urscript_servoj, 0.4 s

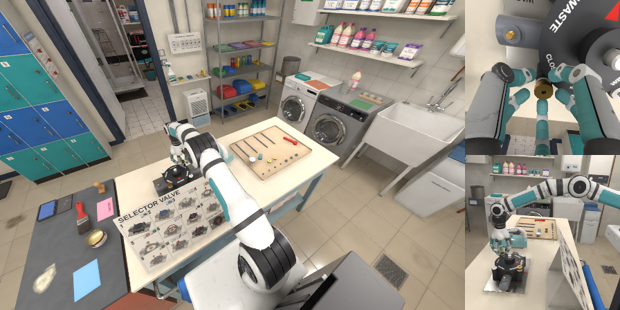R joints -1 65 50 0 66 -43, 780 16 103, -1 0 -100, 71 70 0, 39, tips 0 -28 147, 26 -9 147, 16 22 146, -16 22 147, -26 -8 147. Torso joints 767. Base. Head -33 44. Camera 12 142 856, 59 -39 -70, -55 -83 0
servoj([-0.0198, 1.1264, 0.8759, 0.0056, 1.1432, -0.7588])
rq_move(192)
set_thumb([0.000, -0.028, 0.147])
set_index([0.026, -0.009, 0.147])
set_middle([0.016, 0.022, 0.146])
set_ring([-0.016, 0.022, 0.147])
set_little([-0.026, -0.008, 0.147])
set_torso([0.767])
set_base([0.000, 0.000, 0.0000])
set_head([-0.5842, 0.7765])

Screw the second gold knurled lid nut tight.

servoj([-0.0221, 1.1363, 0.8579, -0.0034, 1.1546, -1.6039])
rq_move(193)
set_index([0.026, -0.008, 0.146])
set_little([-0.026, -0.009, 0.147])
set_base([0.000, 0.000, -0.0001])
